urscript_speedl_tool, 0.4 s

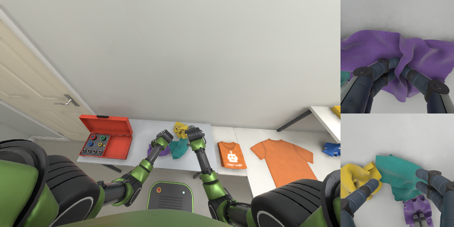R 145 809 347, 0 100 -1, -14 -1 -99, 60, tips 0 -39 145, 12 37 147, -12 38 147. L -95 923 312, 1 100 0, -99 1 -10, 0, tips 0 11 146, 12 -4 147, -12 -4 147. Base. Camera 941, 0 81 59, 100 0 0

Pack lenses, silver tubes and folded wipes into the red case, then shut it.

speedl(in_tool([0.000, 0.000, 0.000, 0.00, 0.00, 0.00]), a=5) # right
rq_move(134) # right
set_thumb([0.000, 0.000, 0.000]) # right
set_index([0.000, 0.000, 0.000]) # right
set_middle([0.000, 0.000, 0.000]) # right
speedl(in_tool([-0.001, 0.001, -0.022, 0.02, 0.00, 0.00]), a=5) # left
rq_move(255) # left
set_thumb([0.000, -0.002, -0.001]) # left
set_index([0.000, 0.002, -0.001]) # left
set_middle([0.000, 0.000, 0.000]) # left
set_base([0.000, 0.000, 0.000])
